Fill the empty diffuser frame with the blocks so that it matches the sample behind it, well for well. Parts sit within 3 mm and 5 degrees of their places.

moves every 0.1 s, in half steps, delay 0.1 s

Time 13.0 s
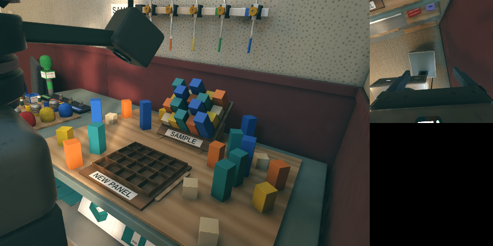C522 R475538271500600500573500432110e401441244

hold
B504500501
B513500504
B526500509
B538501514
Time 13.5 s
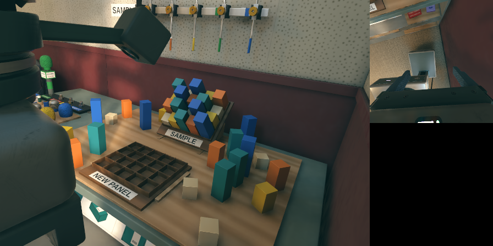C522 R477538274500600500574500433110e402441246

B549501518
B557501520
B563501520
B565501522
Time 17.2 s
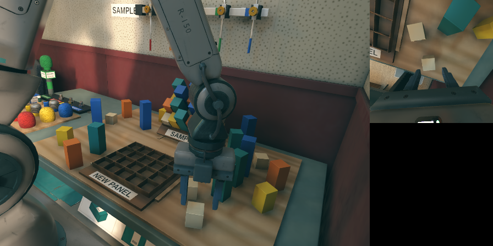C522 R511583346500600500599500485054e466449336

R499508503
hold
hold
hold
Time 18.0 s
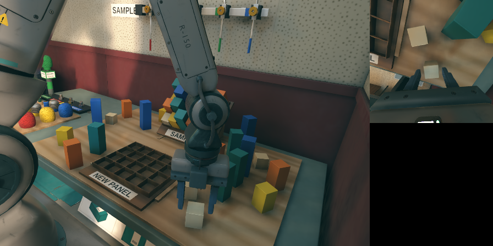C522 R510589348500600500599500485054e470452340

R500520500
hold
R500502500
hold
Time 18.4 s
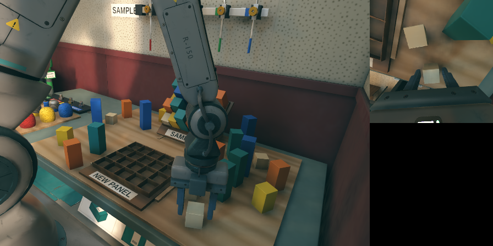C522 R510593348500600500599500485054e474454342

R500500500500500500468
hold
R500500500
hold
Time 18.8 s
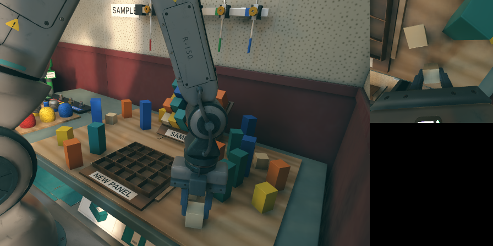C522 R510593348500600500599500485037e474454342

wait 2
R493480505
R482458512500504500500
R455450530500508500500
R432456549500512500500
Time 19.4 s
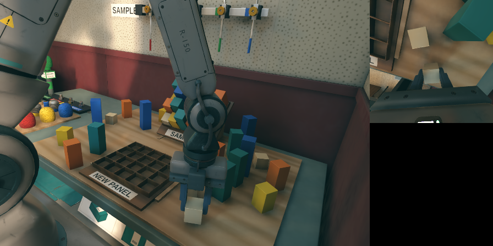C522 R509589350500600500599500484037e469452340

R418466561500516500500
R412474563500518500500e426484495
R409480565501518502500e433490497
R408484568501518502500
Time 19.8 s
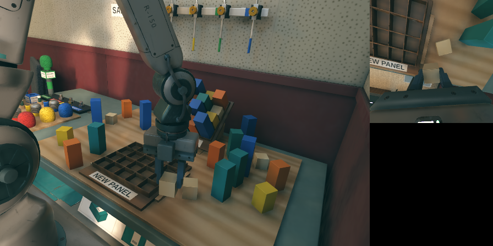C522 R493581361500600500596500473037e453447338

R408486568500518500500
R409488565500518500500
R407492566501518502500
R408496568501518502500
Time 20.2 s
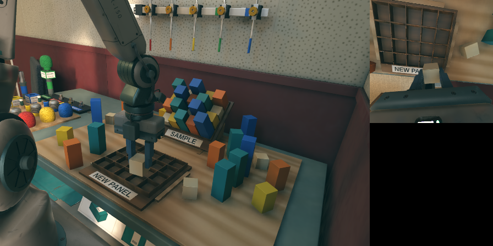C522 R473578375501600499592499461037e441446338

R409500565501518502500
R412504563501518502500
R423508555501514502500
R438516544500512500500
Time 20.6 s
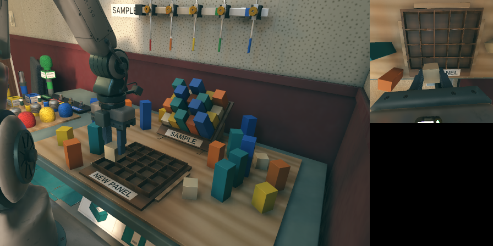C522 R454578388500600500586500449037e432448342

R463524528
R485528513
R498522501
R502512499
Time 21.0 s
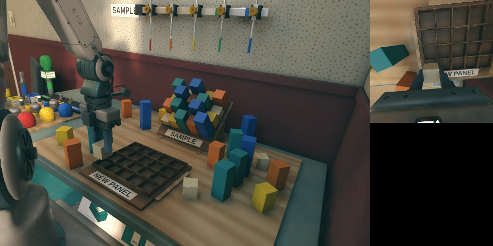C522 R445583395500600500583499445037e426451348

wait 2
R500500500
hold
R500502500
R502514499500502500500e495508513
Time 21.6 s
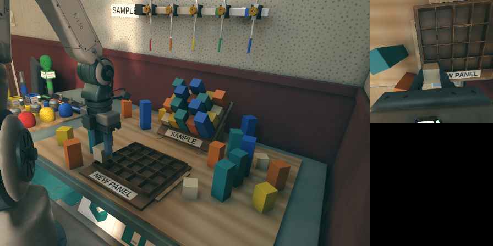C522 R445584395500600500583500445037e426452350

R502526499e495514525
R500532500e499516527
R500528500e502514525
R502516499e502508513
